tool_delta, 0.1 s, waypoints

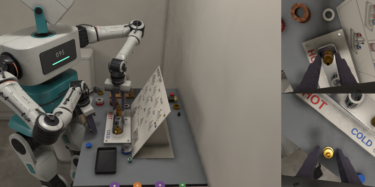R -221 815 957, 16 98 11, 53 0 -85, 43. L -95 768 1070, 1 100 5, 99 0 -15, 36. Base. Camera 840, 2 53 85, 100 -3 0

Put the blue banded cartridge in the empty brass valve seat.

R501500499500500499476 L500500500500500500500 B500500500
